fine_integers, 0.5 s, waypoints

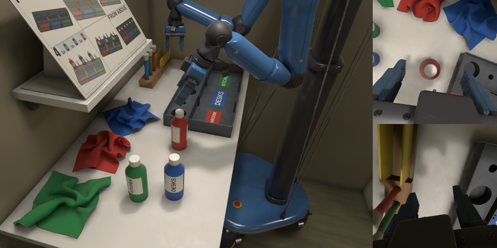R 537 -206 147, 2 -4 -100, -93 -37 0, 59. L 358 336 234, 46 8 -88, 17 -99 0, 94. Base. Camera 164 1080 704, 18 -77 -62, -97 -25 3
53655,-20553,14750,25785,-17498,605,5901,35818,33625,23449,-29980,-2571,-7434,9400,0,0,0

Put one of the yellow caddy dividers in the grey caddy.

61101,-22938,12647,22231,-22245,-54,5601,35808,33624,23443,-29980,-2572,-7430,9400,-3,1,-2
